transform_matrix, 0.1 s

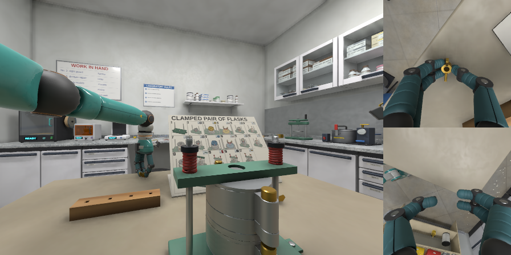R 560 -311 128, 0 0 -100, 89 -45 0, 33, tips 0 -26 129, 12 25 130, -12 25 130. L 632 421 17, 1 3 -100, -26 -96 -3, 10, tips 0 15 145, 12 -12 146, -12 -12 146. Base. Head 21 0. Camera 189 32 214, 93 36 0, 36 -93 0
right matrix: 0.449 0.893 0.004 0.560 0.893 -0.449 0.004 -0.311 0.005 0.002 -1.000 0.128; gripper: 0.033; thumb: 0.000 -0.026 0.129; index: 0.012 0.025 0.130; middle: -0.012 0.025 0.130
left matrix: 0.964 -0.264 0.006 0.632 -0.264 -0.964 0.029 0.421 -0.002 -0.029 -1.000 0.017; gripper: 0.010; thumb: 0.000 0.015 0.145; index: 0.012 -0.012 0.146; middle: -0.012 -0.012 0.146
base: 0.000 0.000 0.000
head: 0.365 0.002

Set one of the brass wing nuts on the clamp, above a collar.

right matrix: 0.450 0.893 0.004 0.560 0.893 -0.450 0.003 -0.311 0.005 0.002 -1.000 0.128; gripper: 0.034; thumb: 0.000 -0.027 0.132; index: 0.012 0.026 0.133; middle: -0.012 0.026 0.133
left matrix: 0.965 -0.264 0.006 0.632 -0.264 -0.964 0.031 0.421 -0.003 -0.031 -1.000 0.016; gripper: 0.000; thumb: 0.000 0.004 0.140; index: 0.012 -0.004 0.143; middle: -0.012 -0.003 0.143
